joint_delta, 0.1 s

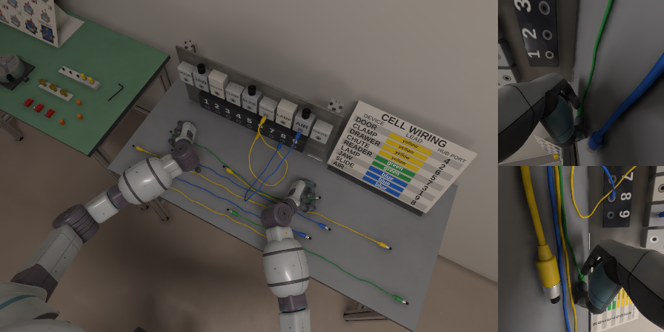R joints 62 31 -44 91 -11 -66 5, 884 -286 7, 36 -70 -62, 91 41 8, 6, tips 23 39 133, 26 77 135, 8 55 93. L joints 66 28 -42 82 -18 -81 16, 879 367 7, 4 79 -61, -100 -1 -8, 6, tips 23 -40 133, 26 -77 135, 9 -54 93. Torso joints 442. Base. Camera 365 -266 1279, 37 20 -91, 46 -89 0

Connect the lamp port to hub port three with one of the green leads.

R500499499497500501500499t501501501i500498500m500500500 L500499499496500502500499t502499501i500502500m500500500 B500500500
